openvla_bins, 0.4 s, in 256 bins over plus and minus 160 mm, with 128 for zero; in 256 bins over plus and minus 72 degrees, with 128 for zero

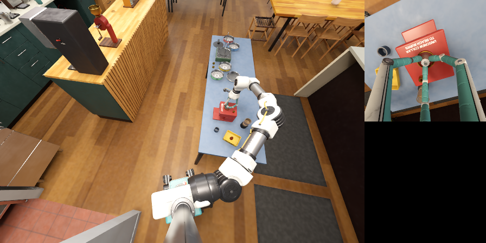R 406 -133 1121, 0 47 88, 87 -44 23, 20, tips 0 -17 199, 14 8 199, -14 8 199. Base. Camera 1087, -1 -47 -89

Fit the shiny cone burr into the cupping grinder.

128 126 123 128 127 126 38 128 122 129 135 132 130 121 132 130 128 128 128
